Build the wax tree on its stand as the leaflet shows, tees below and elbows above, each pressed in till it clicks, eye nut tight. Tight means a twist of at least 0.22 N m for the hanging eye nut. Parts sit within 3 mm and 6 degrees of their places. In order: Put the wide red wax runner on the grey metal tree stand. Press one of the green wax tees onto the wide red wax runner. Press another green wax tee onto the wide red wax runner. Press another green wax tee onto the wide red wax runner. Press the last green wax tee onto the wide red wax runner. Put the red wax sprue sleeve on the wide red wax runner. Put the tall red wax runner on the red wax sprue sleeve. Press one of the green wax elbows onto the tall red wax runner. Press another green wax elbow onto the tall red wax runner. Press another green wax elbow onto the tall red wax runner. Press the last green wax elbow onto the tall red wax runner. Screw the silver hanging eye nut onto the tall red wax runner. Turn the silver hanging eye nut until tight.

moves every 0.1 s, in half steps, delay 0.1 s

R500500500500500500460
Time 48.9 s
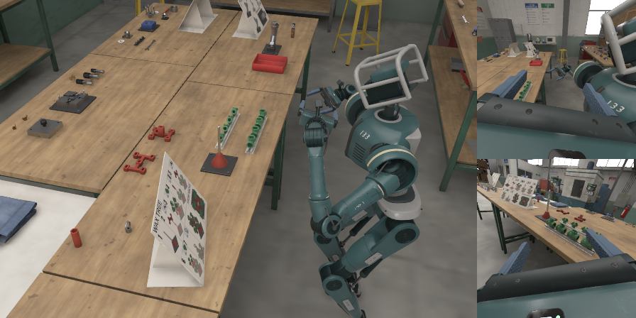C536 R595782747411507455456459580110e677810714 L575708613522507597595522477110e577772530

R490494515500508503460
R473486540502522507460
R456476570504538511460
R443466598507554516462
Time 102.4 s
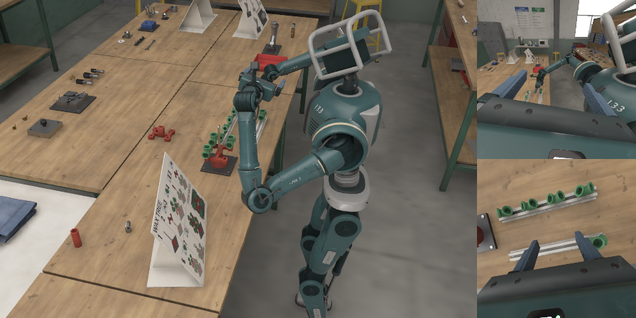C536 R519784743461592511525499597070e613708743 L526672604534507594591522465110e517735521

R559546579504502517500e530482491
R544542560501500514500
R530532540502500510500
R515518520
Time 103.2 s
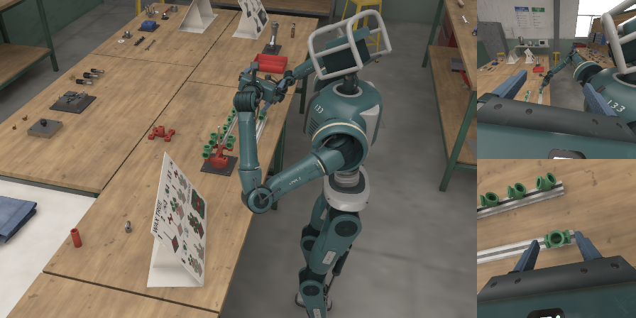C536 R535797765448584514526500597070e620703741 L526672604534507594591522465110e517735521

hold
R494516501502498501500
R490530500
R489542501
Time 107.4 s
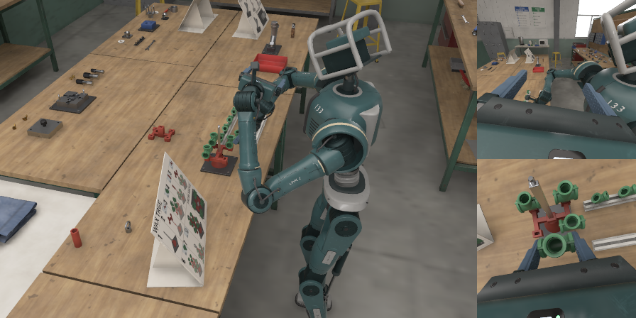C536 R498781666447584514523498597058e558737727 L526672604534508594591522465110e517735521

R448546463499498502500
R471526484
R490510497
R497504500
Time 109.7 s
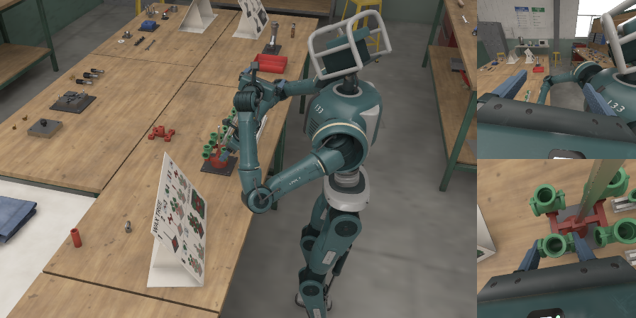C536 R485795657446583515524498597058e550745715 L526672604534507594591522465110e517735521

R503522500512500507500
R502530501507500504500
R502534501
R502534501
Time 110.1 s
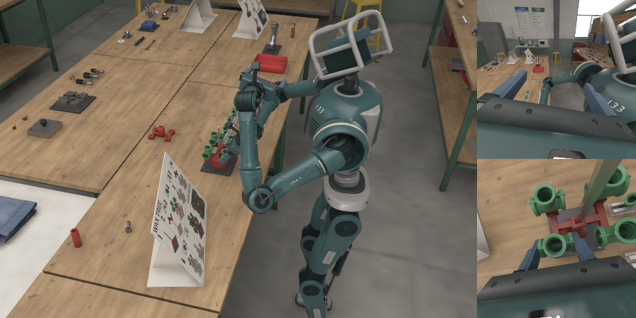C536 R485796656441578521524493597058e549747713 L527672604534507594591522465110e517735521

hold
R500530503
R500518503495500493500
R500502503492500491500
R500492503486500489500
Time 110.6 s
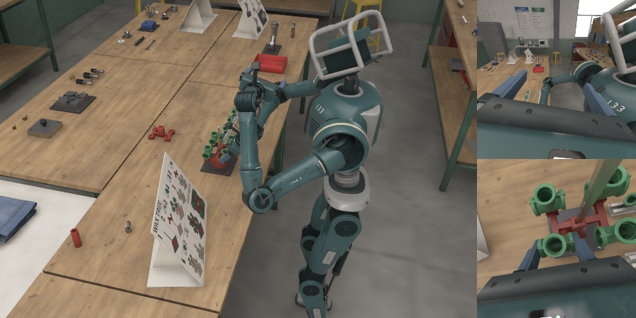C536 R485796656441578522524492597058e549747712 L527672604534507594591522465110e517736521

R499486504483500489500
R500486503
hold
hold
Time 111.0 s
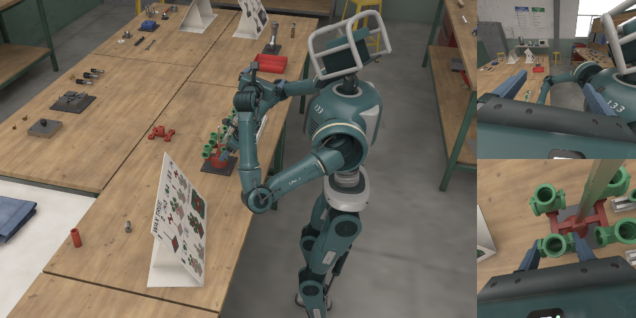C536 R485794657447584514524499597058e550745715 L526672604534508594591522465110e517735521

hold
hold
R500506500500500500512 L483504486491484495460
R500512500 L461510468478466489460
L438520444466446485460
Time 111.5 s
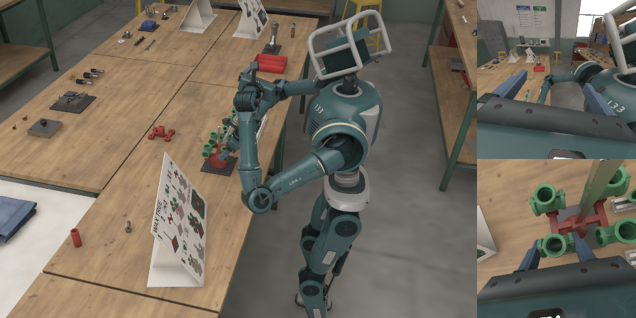C536 R485794657447584513524500597060e550745715 L525672603530510595593519469105e518734518

L420528424457430483460
L417532406454420483460
R503498500 L420534396456418484500
R511478499e496486505 L425538387459418487500
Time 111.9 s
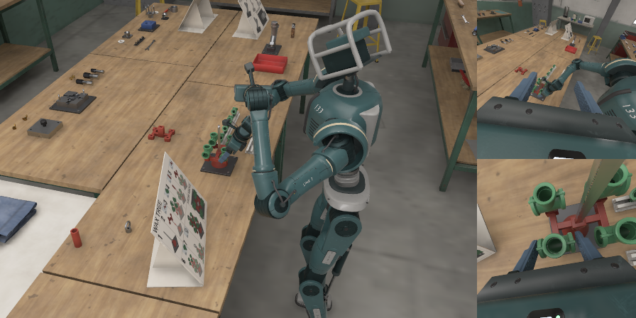C536 R485795657447583514524499597070e550746715 L511677590492533594600506506074e529721499

R520454498 L434540381464422491500
R529440503502504501500 L444542376467426493500
R532436518502506501500 L453542374468428495500
R531442557502510501500 L461544375471432497500
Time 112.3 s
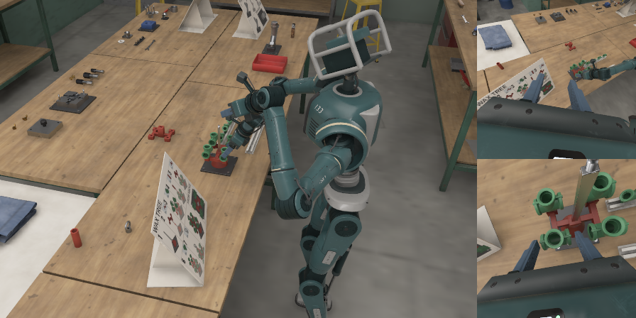C536 R489787656446583514525499597070e550742717 L494686562444561556575509566047e542711487

R528454595502512501500 L468546375474434500500
R517472618500514503500 L475546376480438502500
R507486627500514503500e583456566 L479548377483442502500
R494498630503514503500 L482550377487444503500
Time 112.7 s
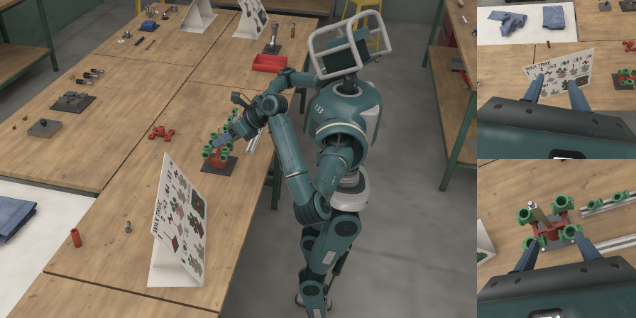C536 R495777675446582519533499594070e561735729 L486696534427568511534523591047e554710481

R484504629503516503500 L485550379490448502500
R479514630500516503500 L490550380496452502500
R473518628502516504500 L491552382500456503500
R467522625502516504500 L491554384503460503500
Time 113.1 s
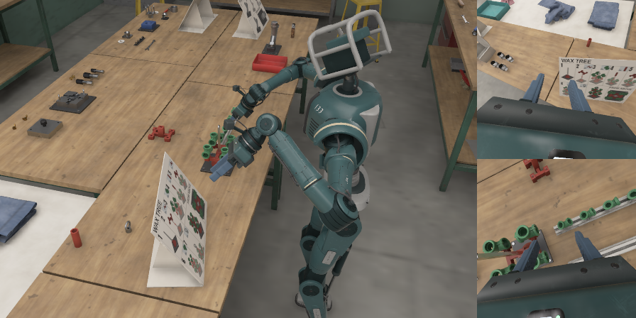C536 R492777703447581526544499590070e578728739 L483707507429566477496529596047e571708476

R461522620502514504500 L492556387507462501500
R457526622502516504500 L490558389513464500500
R456528619502516504500e485502496 L491560391517468498500
R455528618502516504500 L488562395521474497500
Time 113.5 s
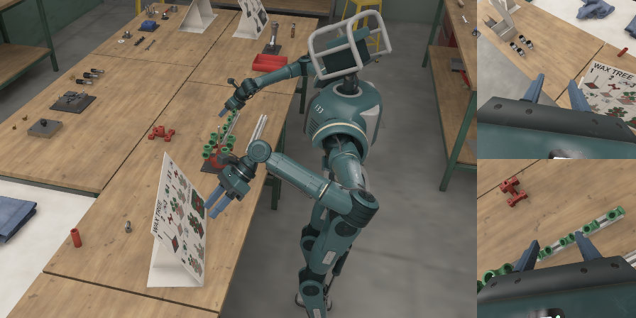C536 R486781727448579533553499585070e582727740 L481717484437567461470525592047e582703476

R457526615502514504500 L484564396524476493500
R468522593503512503500 L480566401528480492500
R478512565502508501500 L477564409529486490500
R489504532500504503500 L480554427526490490500
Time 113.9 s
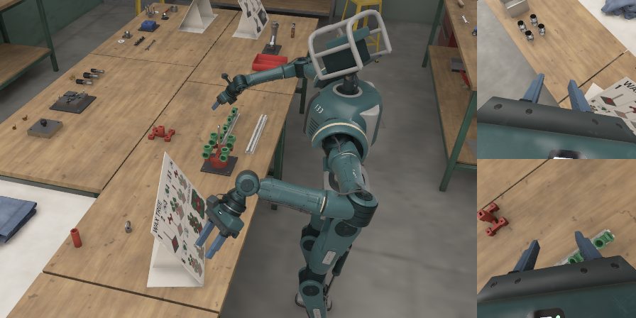C536 R477788756451578540563499578070e577729738 L478732458449577462451510586047e580704476

R495500509 L482540452519496492500
R500502500 L489520478511500496500
L495506496
L499500502500500500500
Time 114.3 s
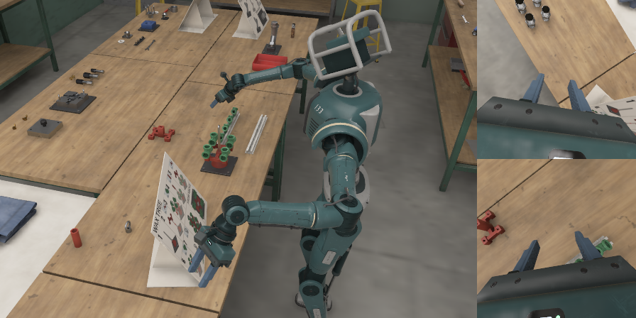C536 R475788760451577541564500577070e576730738 L475741446455585472447500585047e572708476

hold
hold
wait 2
B500501499
B499503495
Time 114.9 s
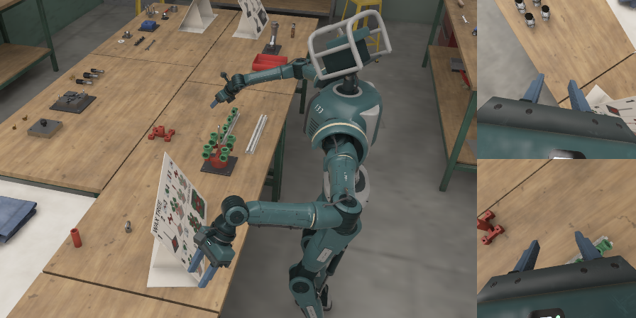C536 R475789760451577541564500577070e576730738 L475741446455585472447500585047e572708476

B499506490
B498510484
B498514479
B497518474
